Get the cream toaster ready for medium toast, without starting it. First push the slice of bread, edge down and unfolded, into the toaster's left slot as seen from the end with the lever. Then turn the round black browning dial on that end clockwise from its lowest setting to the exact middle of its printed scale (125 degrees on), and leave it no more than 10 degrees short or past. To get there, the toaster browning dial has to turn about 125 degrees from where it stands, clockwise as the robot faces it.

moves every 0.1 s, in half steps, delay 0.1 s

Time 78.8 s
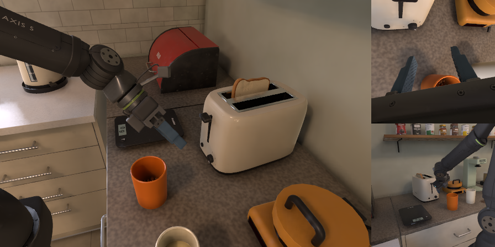C537 R497587346567572483533451419060

hold
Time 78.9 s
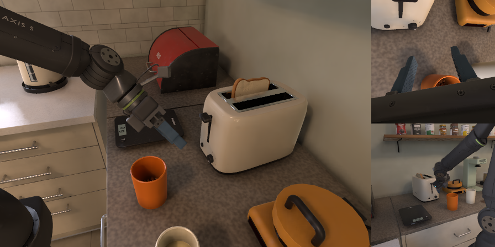C537 R497587346567572483533451419060

done
